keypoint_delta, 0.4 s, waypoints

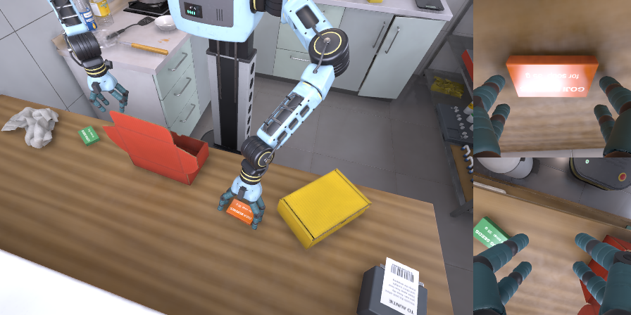R -432 594 696, 0 100 0, 100 0 -2, 49, tips 18 -33 131, 19 32 131, -19 33 131, -19 -33 131. L 19 703 335, -19 93 -32, 87 0 -50, 102, tips 18 59 131, 19 -59 132, -19 -59 131, -19 59 131. Base. Camera 730, 1 79 62, 100 -1 0

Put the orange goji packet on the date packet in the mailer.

R500500500495501501504500500t500500500i500500500m500500500r500500500 L497502499506500500498500504t500500500i500499500m500499500r500501500 B500501500
